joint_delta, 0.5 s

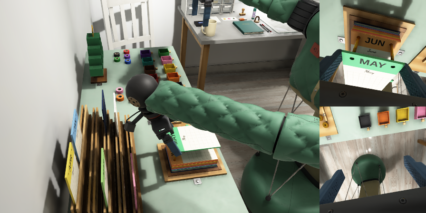R joints 107 52 -78 120 -68 106 -108, 608 -206 314, 0 0 -100, 0 -100 0, 110. L joints 97 36 -98 82 -67 105 -137, 824 201 99, -43 3 -90, -8 -100 0, 104. Torso joints 525. Camera 1006 752 684, -19 -76 -62, -97 24 1

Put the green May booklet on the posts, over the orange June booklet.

L495501499502496495499496
